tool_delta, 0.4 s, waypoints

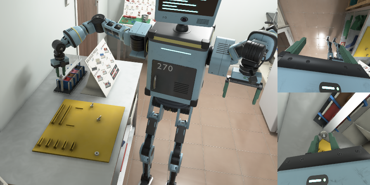R -461 978 1706, -1 100 1, 75 0 66, 32. L 463 624 988, 0 100 0, -94 0 33, 110. Base. Camera 1130, 4 54 84, 100 -7 0

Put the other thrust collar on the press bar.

R457490477499500488512 L500500500 B500500500
